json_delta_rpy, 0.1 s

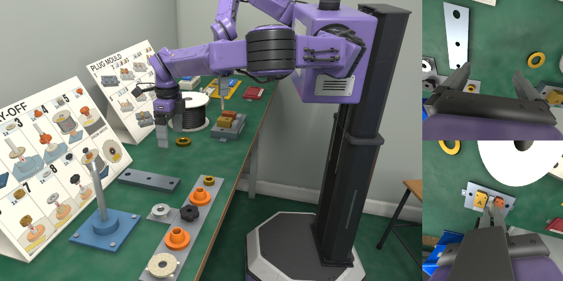R 369 -23 145, 0 0 -100, 28 -96 0, 11. L 515 244 105, 0 0 -100, -24 -97 0, 94. Base. Camera 340 1093 553, 6 -88 -48, -100 -6 -1

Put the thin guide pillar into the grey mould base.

{"right": {"position": {"x": 0.5, "y": 16.1, "z": -8.8}, "rotation": {"roll": 0.0, "pitch": 0.0, "yaw": -0.3}, "grip": 0.00}}
